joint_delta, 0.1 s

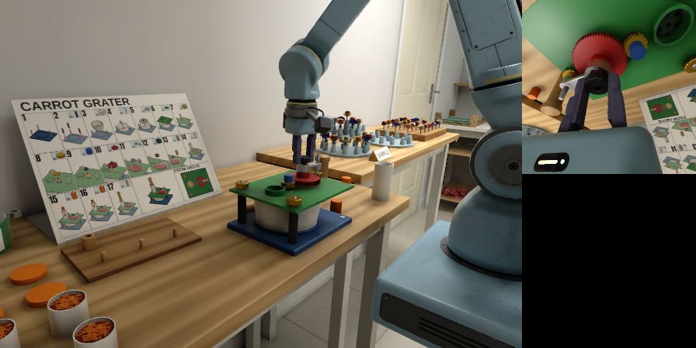R joints -6 16 7 127 -15 43 21, 429 80 151, 1 0 -100, 27 96 0, 25. Torso joints 507. Camera -3 692 328, 64 -72 -28, -75 -67 2

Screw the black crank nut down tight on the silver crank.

R445502432495528503754492
